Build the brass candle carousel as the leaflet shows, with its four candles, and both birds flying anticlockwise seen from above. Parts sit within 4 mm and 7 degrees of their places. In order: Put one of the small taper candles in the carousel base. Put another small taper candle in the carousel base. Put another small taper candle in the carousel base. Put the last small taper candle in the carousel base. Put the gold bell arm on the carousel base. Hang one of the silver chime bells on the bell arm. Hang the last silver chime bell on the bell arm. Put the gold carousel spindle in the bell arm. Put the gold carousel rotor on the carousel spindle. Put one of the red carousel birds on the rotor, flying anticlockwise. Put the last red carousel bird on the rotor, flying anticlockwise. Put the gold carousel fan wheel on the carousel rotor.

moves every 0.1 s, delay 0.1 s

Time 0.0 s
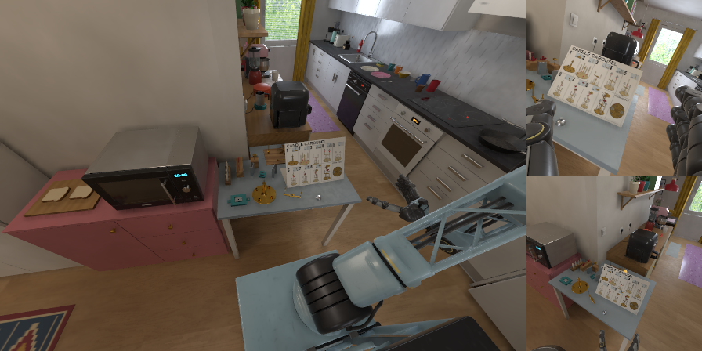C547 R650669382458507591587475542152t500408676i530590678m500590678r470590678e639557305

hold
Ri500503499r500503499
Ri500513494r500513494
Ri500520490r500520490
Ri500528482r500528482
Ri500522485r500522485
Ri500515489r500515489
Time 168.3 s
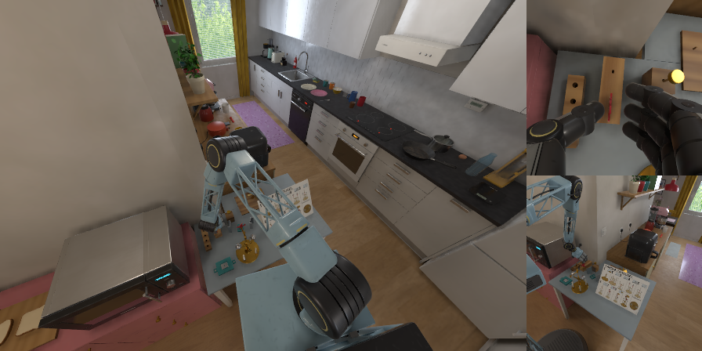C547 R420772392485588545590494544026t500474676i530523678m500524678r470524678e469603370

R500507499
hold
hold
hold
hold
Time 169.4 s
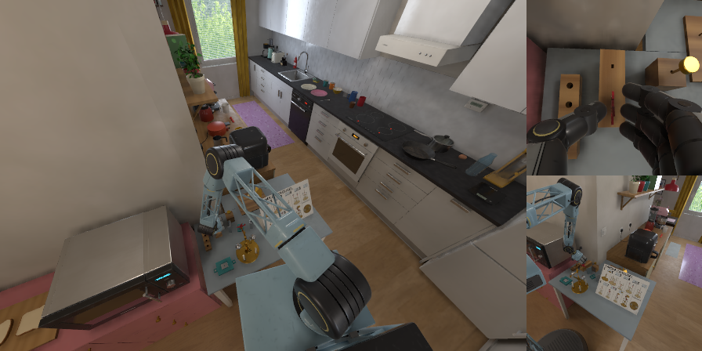C547 R419781392488588545592493538017t500478676i530519678m500518678r470519678e466612370

R501509500t500503499i500498499m500497499r500498499
R501506500t500500501i500500501m500501500r500500501
R500502501m500501500
hold
hold
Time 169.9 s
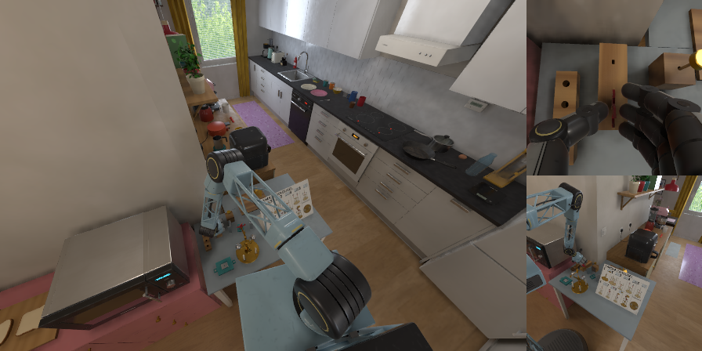C547 R419786392488588546592493538015t500480676i530518678m500518678r470518678e465616371

hold
Rt500504500i500495500m500497500r500495500
Rt500506500i500494500m500495500r500494500
Ri500494499r500494499
Rt500506500i500494499m500495500r500493499
Rt500506500i500494500m500495500r500494500
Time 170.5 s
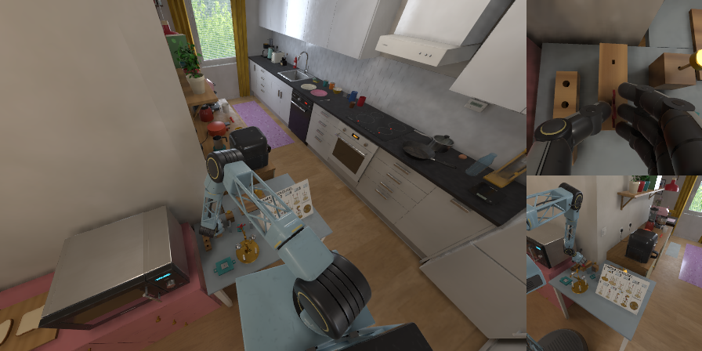C547 R419786392488588546592493538006t500485676i530513678m500514678r470513678e465616371

Rt500506500i500495500m500495500r500495500
Rt500501499i500501500m500499500r500500499
Rt500505497i500500498m500497498r500499498
Rt500509495i500498498m500495497r500497498
Rt500512494i500496498m500493497r500495498
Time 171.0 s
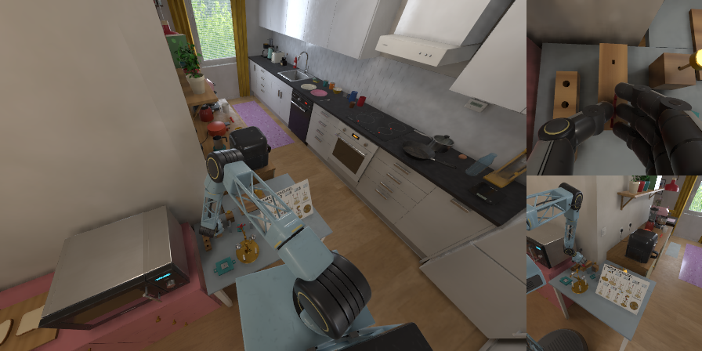C547 R419786392488588546592493538001t500488676i530509677m500512678r470509677e465616371

Rt500510495
Ri500504500r500503500
Rt500509496i500503500
Ri500507503r500507503
Ri500507502r500507502
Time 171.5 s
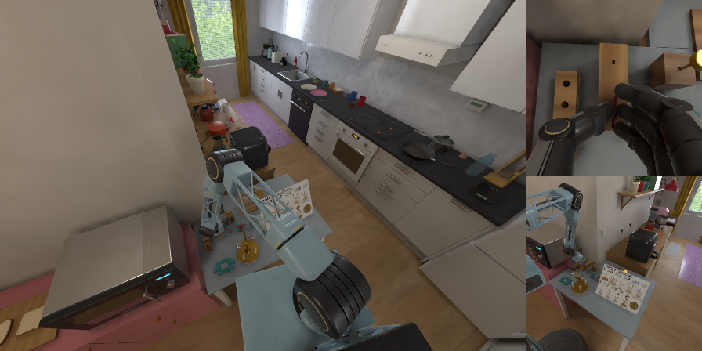C547 R419786392488588546592493538000t500490675i530509676m500512678r470511677e465616371

Ri500507502r500508502
Ri500508503m500492497r500508503
Ri500508502r500508502
Ri500508502r500508502
Ri500508502r500508502
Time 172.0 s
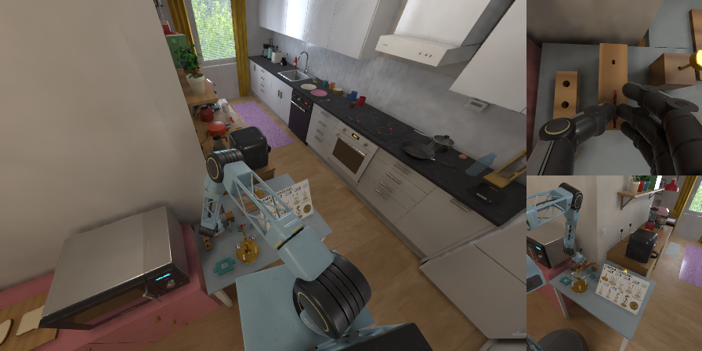C547 R419786392488588546592493538000t500490675i530520680m500512678r470522681e465616371

Ri500508502r500508502
Ri500508502r500508502
Ri500508502r500508502
hold
hold
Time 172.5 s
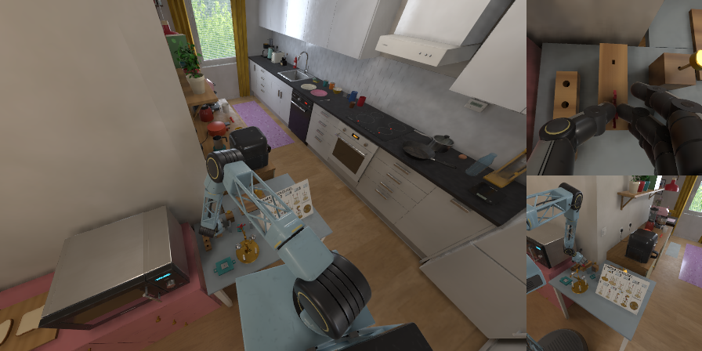C547 R419786392488588546592493538000t500490675i530532683m500512678r470534684e465616371

R501493500
R501486500
R500475500
R500467499500501500500
R499456499500505500500
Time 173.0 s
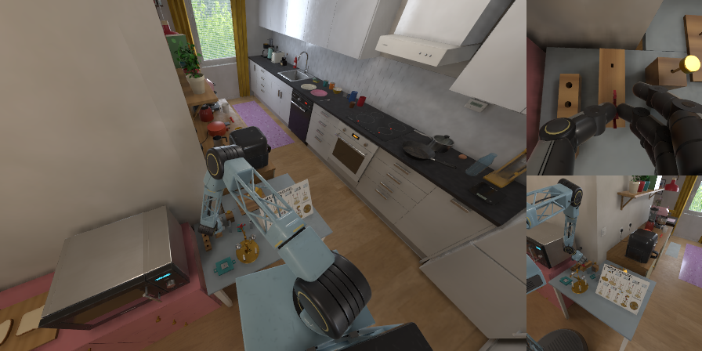C547 R419779392487588546592494538000t500491675i530534684m500513678r470535685e466612371

R501450497500509500500
R503447492500514500500
R506449486499518500500
R508456478499521499500
R512464473500521499500
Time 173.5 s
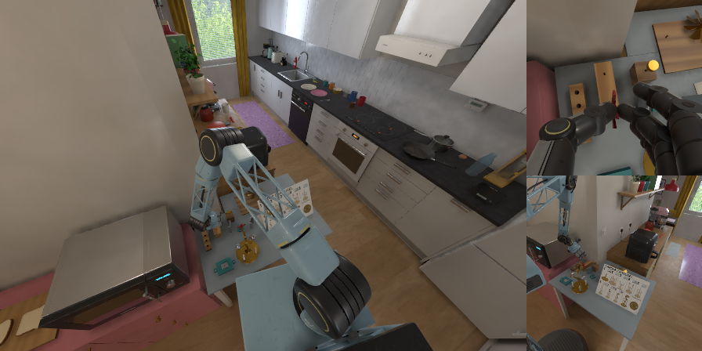C547 R421754388496588547598495517000t500491674i530534684m500513678r470536685e468589365

R515474468500521499500
R517480466500521499500
R519486466499521499500
R520490466499521499500
R522491468499521499500
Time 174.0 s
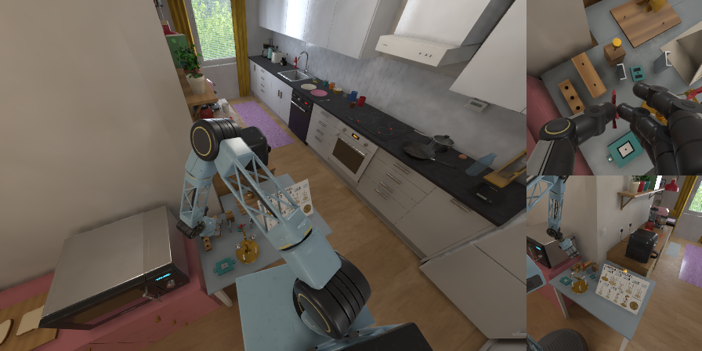C547 R429743372513588545598495482000t500491674i530534684m500513678r470536685e467578358

R523491469500521499500
R524491472500521499500
R526492474499521499500
R528491477499521499500
R531491478499521499500
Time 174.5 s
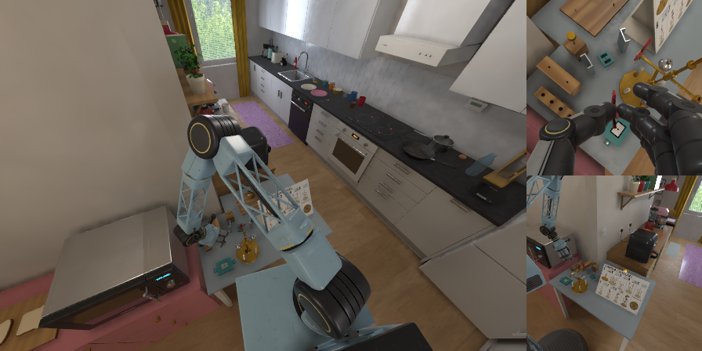C547 R442738358528588537585494448000t500491674i530534684m500513678r470536685e467574356

R533491480499521499500
R535491481499521500500
R539490484499521500500
R543489485499521500500
R545490486499520499500
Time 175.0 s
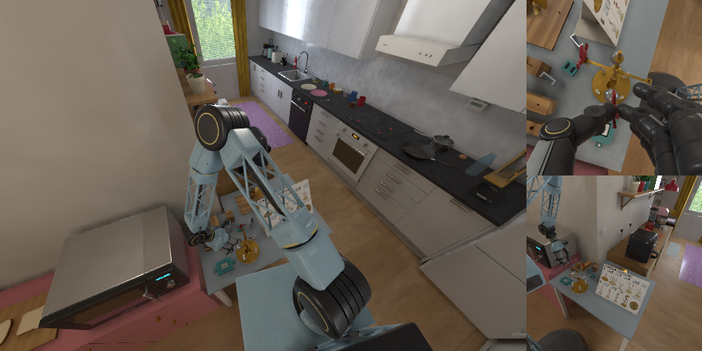C547 R460733348539589524562494422000t500491674i530534684m500513678r470536685e473568357

R544491488500518499500
R539495490500514499500
R532497493499510499500
R522501496499507499500
R513504498499505500500
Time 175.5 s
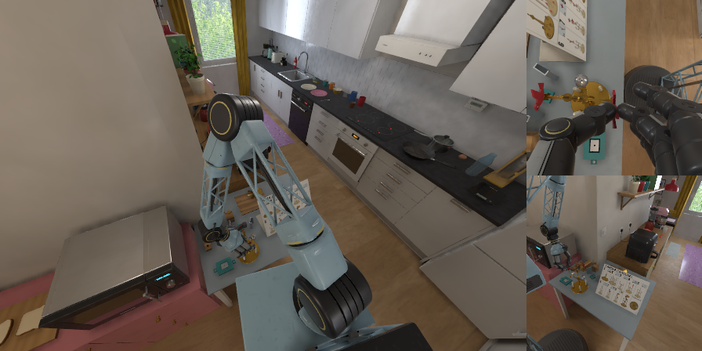C547 R479730343544589514541494409000t500491674i530534684m500513678r470536685e482562360

R506504499
hold
hold
hold
R500500500500500499500
R499500502498500498500
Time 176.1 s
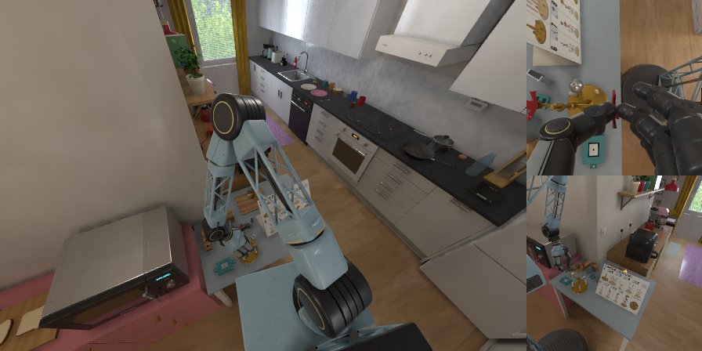C547 R481731342544589512538493408000t500491674i530534684m500513678r470536685e484562361

R499500503496501497500
R499500505495502497500
R499500505495502496500
R499501505494502496500
R499501504495502497500
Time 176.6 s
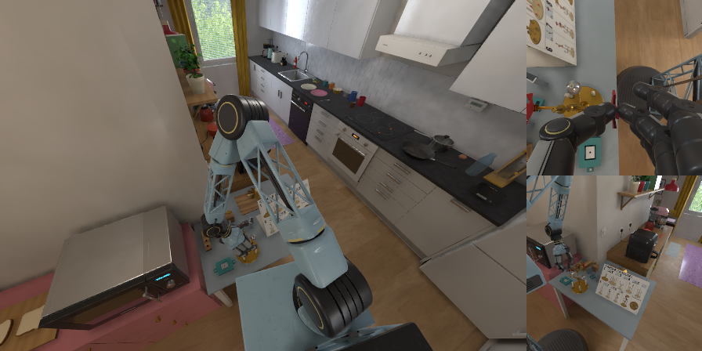C547 R481731344549587506535486408000t500491674i530534684m500513678r470536685e486565365

R500503503497502498500
R500504501
R500506499
R500506500
R501506500
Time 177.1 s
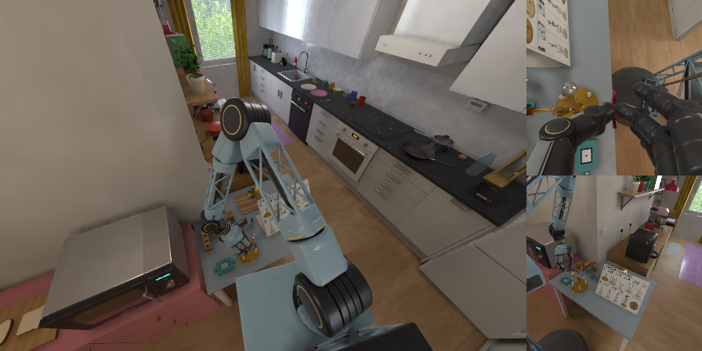C547 R480732345552585500533480408000t500491674i530534684m500513678r470536685e488569368

R500505500
R500505499
R500505500
R501506500
R501506500
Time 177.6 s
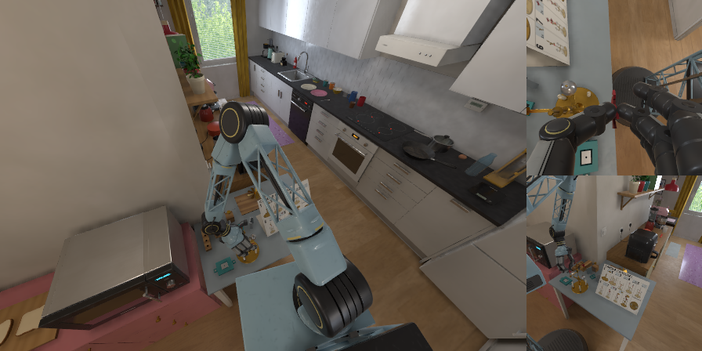C547 R481735345552585500533480408000t500491674i530534684m500513678r470536685e486571369

R500506500
R500506500
R501506500
R501505499
R500505499
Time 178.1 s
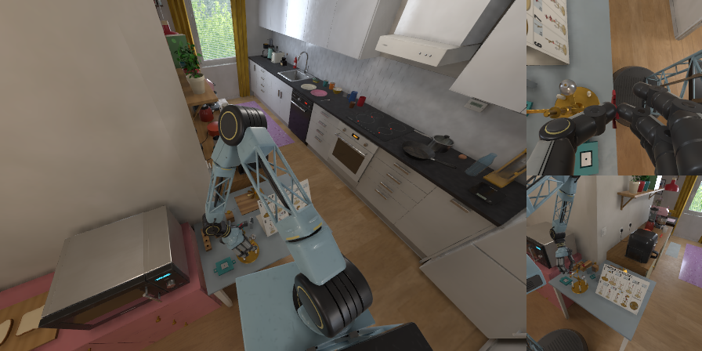C547 R481739345552585500533480408000t500491674i530534684m500513678r470536685e485574370

R500505500
R500506500
R500506500
R500506499
R500505500
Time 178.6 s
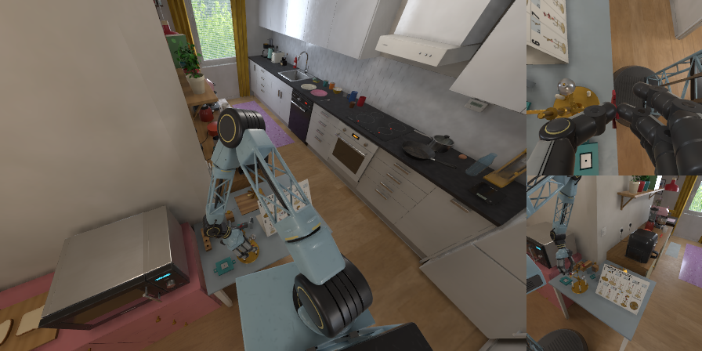C547 R481741344552585500533480408000t500491674i530534684m500513678r470536685e483577370

R500505500
R501506500
R501506500
R501506500
R500505500
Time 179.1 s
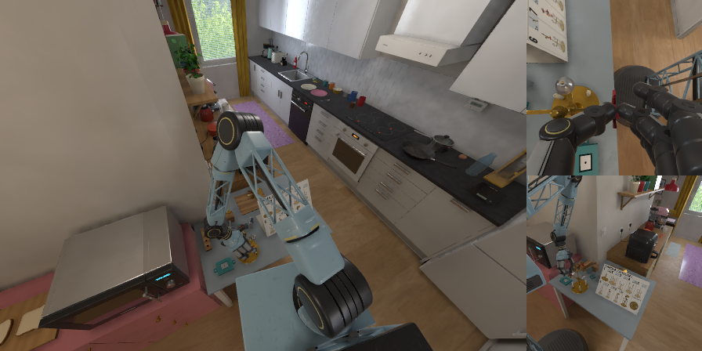C547 R481744344552586500533480408000t500491674i530534684m500513678r470536685e482579371

R500499500
hold
hold
hold
hold
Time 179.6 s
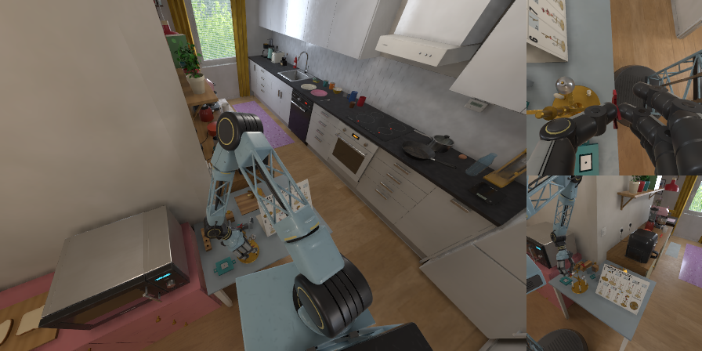C547 R481745345552586500533480408000t500492674i530534684m500514679r470536685e482579371

hold
R501496500
R501492500
R500490500
R499491500
